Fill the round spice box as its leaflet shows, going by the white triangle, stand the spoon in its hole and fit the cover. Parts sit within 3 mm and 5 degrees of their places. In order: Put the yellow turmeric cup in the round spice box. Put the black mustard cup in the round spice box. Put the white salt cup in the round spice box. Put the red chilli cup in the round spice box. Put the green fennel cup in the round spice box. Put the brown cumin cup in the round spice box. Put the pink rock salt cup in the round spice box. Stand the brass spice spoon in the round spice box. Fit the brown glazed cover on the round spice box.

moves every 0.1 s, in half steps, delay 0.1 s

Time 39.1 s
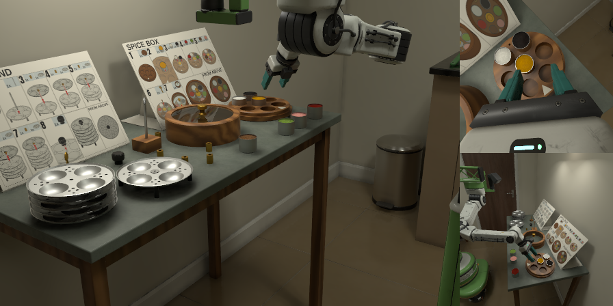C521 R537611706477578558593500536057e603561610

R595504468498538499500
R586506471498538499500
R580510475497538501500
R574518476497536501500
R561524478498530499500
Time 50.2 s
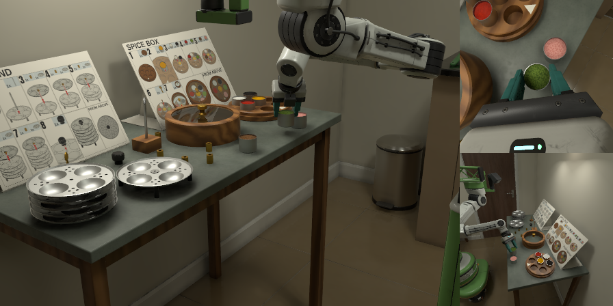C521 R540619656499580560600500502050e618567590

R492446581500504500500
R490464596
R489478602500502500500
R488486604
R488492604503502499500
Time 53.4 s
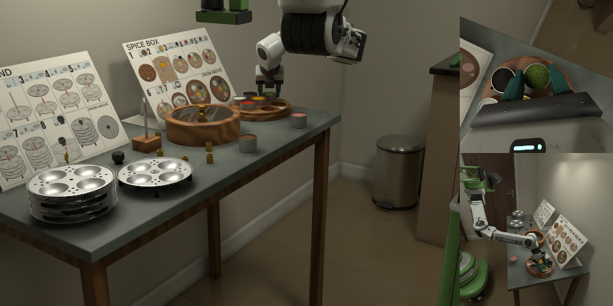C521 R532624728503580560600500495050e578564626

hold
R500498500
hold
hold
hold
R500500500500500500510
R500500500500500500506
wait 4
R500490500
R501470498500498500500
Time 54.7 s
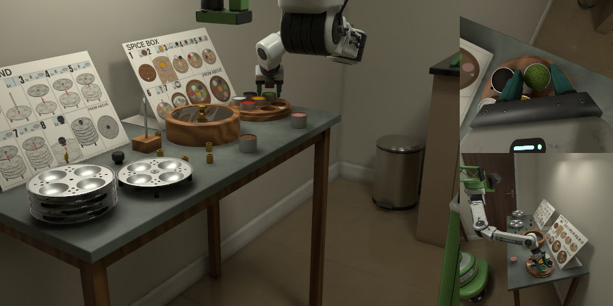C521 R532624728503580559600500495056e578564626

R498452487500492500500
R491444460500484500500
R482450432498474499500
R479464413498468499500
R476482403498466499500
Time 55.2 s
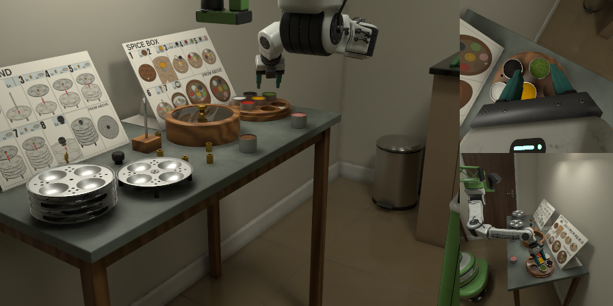C521 R530613720496580559600500506056e587560623

R475494395498466499500
R474498390498468499500
R474502390496470500500
R474502390496472500500
R474502390497472501500
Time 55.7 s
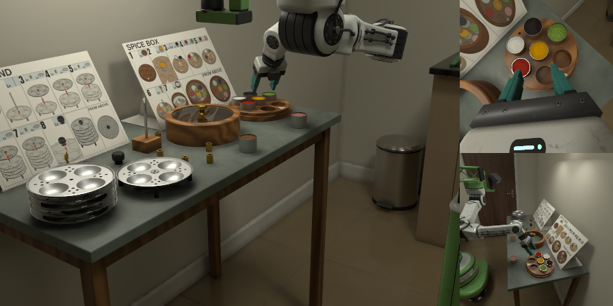C521 R524611693480581555594499535056e602561611

R475502388498470499500
R475502388498470499500
R475502388498470499500
R475502388497472501500
R475502388496472500500
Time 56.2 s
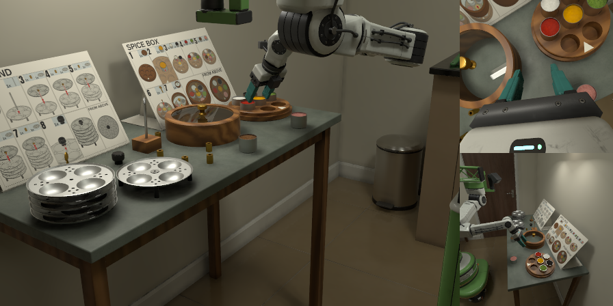C521 R518611664468582548582499558056e612562601

R475502388497470498500
R475504388498470499500
R475504388497468501500
R477510392497466501500
R480516403498468499500
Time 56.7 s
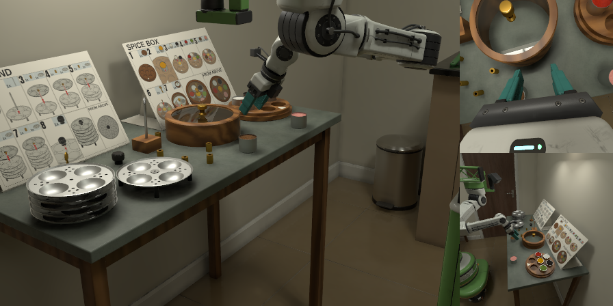C521 R511612634457583536563499577056e617562594

R482524420498474499500
R487532446498480499500
R493530468498488499500
R498516487
hold
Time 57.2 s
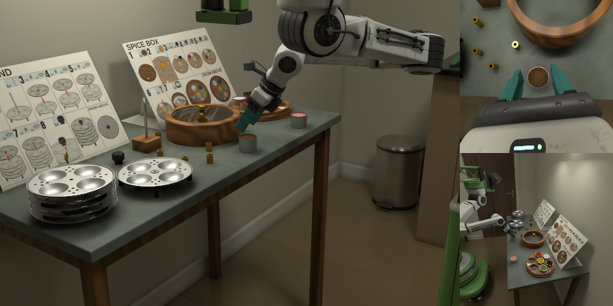C521 R508618616451583526546499589056e618565590

hold
R500516500500498500511
R501534498
R501540498
R501534498
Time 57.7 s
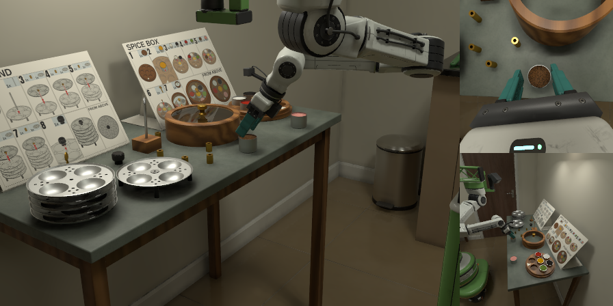C521 R508622616451583525545500590056e618567589

R501526498
hold
R493520492
hold
R493518489489500503500
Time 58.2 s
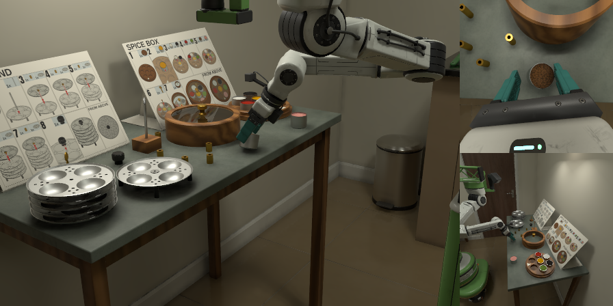C521 R509625617452583529545495589069e619568588

hold
hold
hold
hold
hold
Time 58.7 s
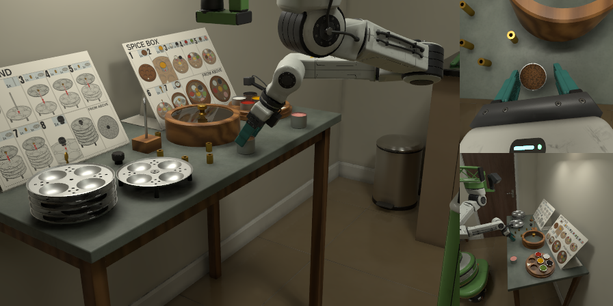C521 R508627616451583525545499589067e618570588

hold
hold
hold
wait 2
R500476500
R498456499500498500500
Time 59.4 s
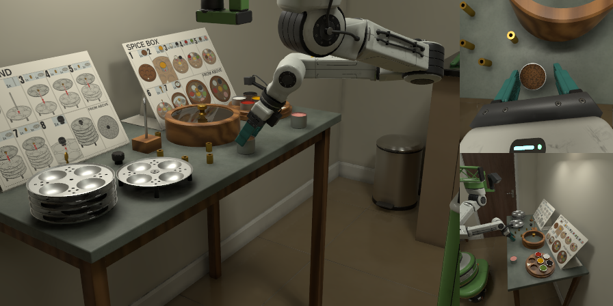C521 R508627616450583525545500589067e618570588

R495458493500496500500
R491472488500496500500
R493486492
hold
hold
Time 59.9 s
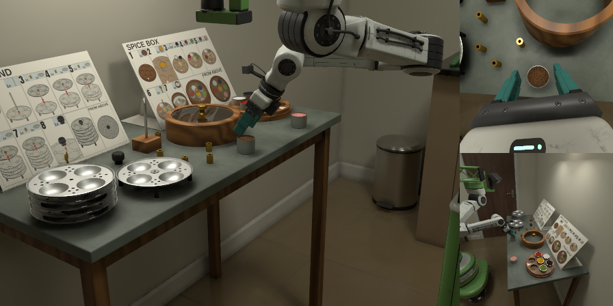C521 R507619614450583524543500590067e618565591

R497516498
R493532496
R495538497
R501534498
R503522499
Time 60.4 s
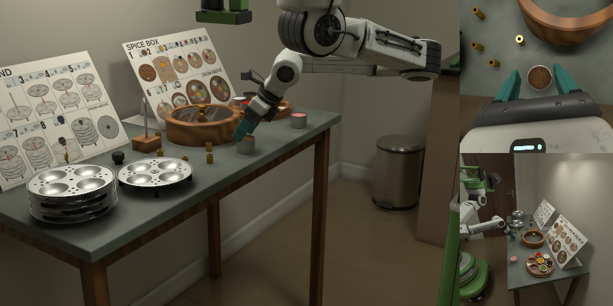C521 R506624614450583524543500590067e617569590

R500508500
hold
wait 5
R500500500500500500473
hold
hold
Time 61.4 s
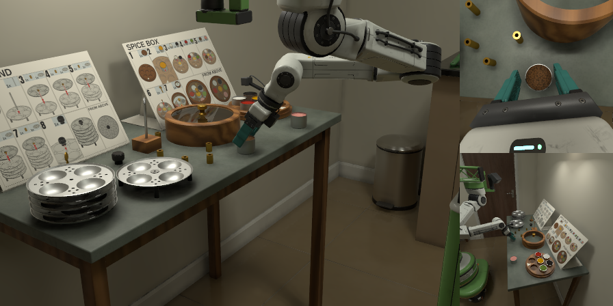C521 R506627614450583524543500590067e617570589

hold
hold
hold
hold
hold
R500486500
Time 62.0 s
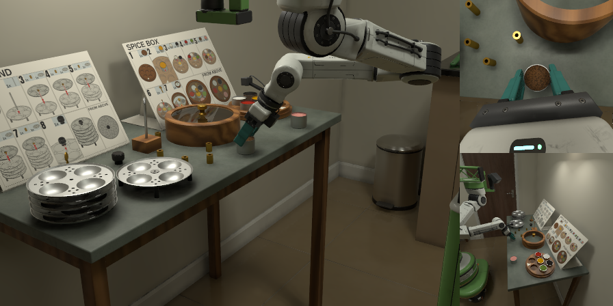C521 R506627614450583524543500590050e617570589

R500466500500502500500
R504444514500506500500
R509428536500510500500
R518430561500514500500
R522448582500516500500
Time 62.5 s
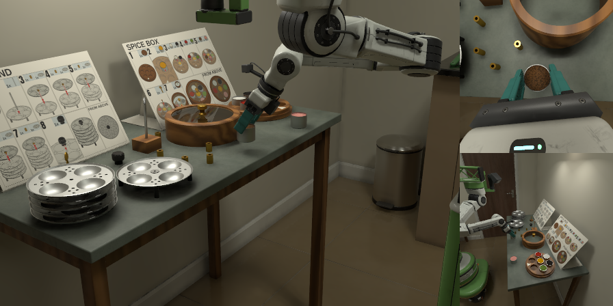C521 R507616617451583526547500588050e618564592

R523466596500516500500
R526480603502516501500
R527488604502516501500
R527492604502514501500
R526494606501514498500
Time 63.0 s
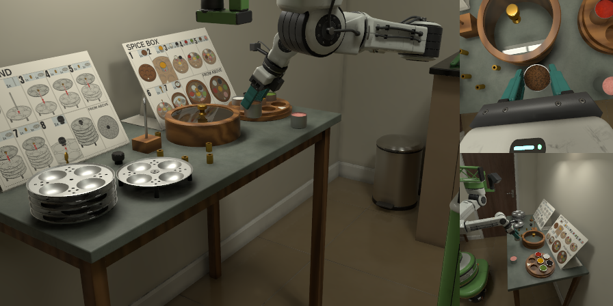C521 R513608642455583532559500581050e617557595

R526494606501514498500
R527494604500514500500
R528496602502514501500
R527496604502514501500
R527498604502514501500
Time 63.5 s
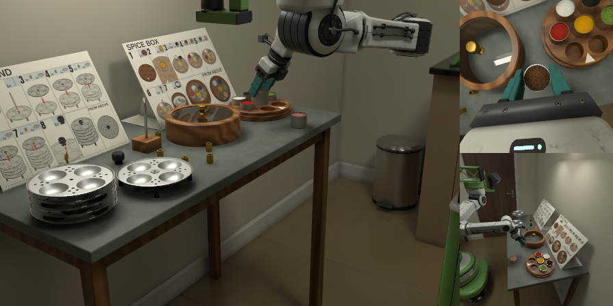C521 R520607670460584537568500573050e613555602

R527504601500516500500
R525512596501516498500
R521520579503514499500
R515528550503510499500
R507526523500506500500
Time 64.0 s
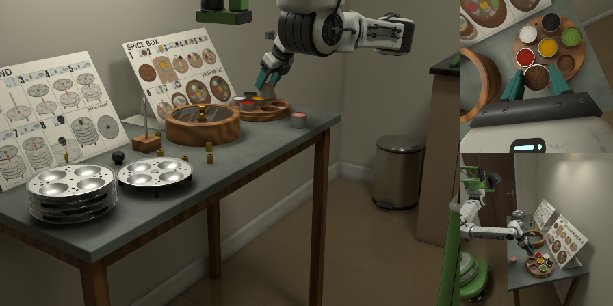C521 R527609695465583542577500563050e604556611

R500514507
hold
hold
hold
hold
R502514501
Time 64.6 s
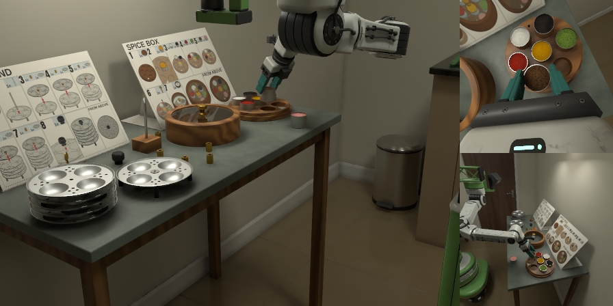C521 R527612698466583543579500561050e603558612

R502528501
R500534500
R501528498
R501522498
R500518500
